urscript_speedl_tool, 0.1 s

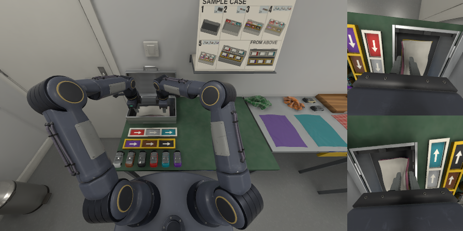R -61 589 510, 0 100 6, 1 6 -100, 21. L -242 588 510, 0 100 7, 0 -7 100, 21. Base. Head 0 52. Camera 705, 0 79 61, 100 0 0

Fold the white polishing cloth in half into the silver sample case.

speedl(in_tool([0.060, 0.060, -0.005, -0.10, 0.01, 0.00]), a=5) # right
rq_move(199) # right
speedl(in_tool([-0.019, 0.020, 0.001, 0.09, -0.01, 0.00]), a=5) # left
rq_move(220) # left
set_base([0.000, 0.000, 0.00])
set_head([0.00, 0.00])
